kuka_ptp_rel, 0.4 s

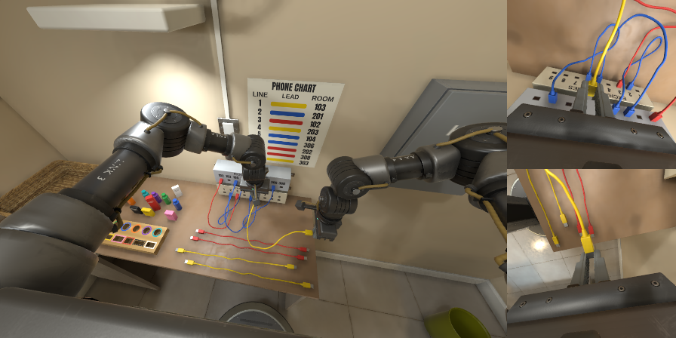R joints 92 25 -116 121 -67 -11 95, 413 -181 980, 1 0 -100, 100 -4 0, 10. L joints 90 4 -116 86 -62 -11 -10, 562 53 966, 22 -1 -98, 4 100 0, 14. Torso joints 872. Base. Camera 130 9 1570, 69 9 -72, 12 -99 0

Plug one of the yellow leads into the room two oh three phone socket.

R: PTP_REL {A1 0.66, A2 0.85, A3 0.08, A4 0.31, A5 -0.50, A6 0.56, A7 0.02}
R: GRIP(0.4)
L: PTP_REL {A1 -0.94, A2 -1.30, A3 -0.66, A4 -5.41, A5 1.30, A6 1.50, A7 -3.93}
L: GRIP(0.0)
